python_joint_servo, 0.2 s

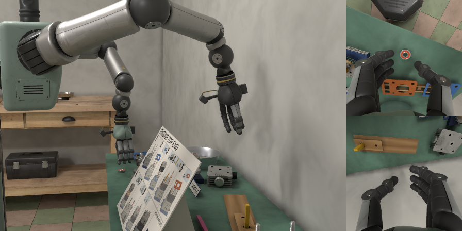R joints 119 45 -124 88 -67 9 58, 648 -349 266, 26 -3 -96, 27 96 4, 25, tips 0 -23 145, 23 21 147, 0 20 147, -23 21 147. L joints 95 28 -122 120 -61 -11 91, 397 127 61, 0 0 -100, -6 100 0, 44, tips 0 32 144, 23 -30 147, 0 -30 147, -23 -30 146. Torso joints 784. Base. Camera -10 -1405 512, 38 91 -17, 92 -38 1
right.servo_j([2.075, 0.788, -2.171, 1.538, -1.163, 0.154, 1.013])
right.gripper.move(0.025)
right.move_thumb(0.000, -0.023, 0.145)
right.move_index(0.023, 0.021, 0.147)
right.move_middle(0.000, 0.020, 0.147)
right.move_ring(-0.023, 0.021, 0.147)
left.servo_j([1.653, 0.491, -2.129, 2.086, -1.072, -0.188, 1.586])
left.gripper.move(0.044)
left.move_thumb(0.000, 0.032, 0.144)
left.move_index(0.023, -0.030, 0.147)
left.move_middle(0.000, -0.030, 0.147)
left.move_ring(-0.023, -0.030, 0.146)
torso.move(0.784)
base.move(0.000, 0.000, 0.000)

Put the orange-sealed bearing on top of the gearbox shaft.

right.move_thumb(0.000, -0.023, 0.144)
right.move_index(0.023, 0.020, 0.147)
right.move_ring(-0.023, 0.020, 0.147)
left.servo_j([1.648, 0.489, -2.130, 2.083, -1.069, -0.192, 1.583])
left.move_thumb(0.000, 0.032, 0.145)
left.move_middle(0.000, -0.031, 0.147)
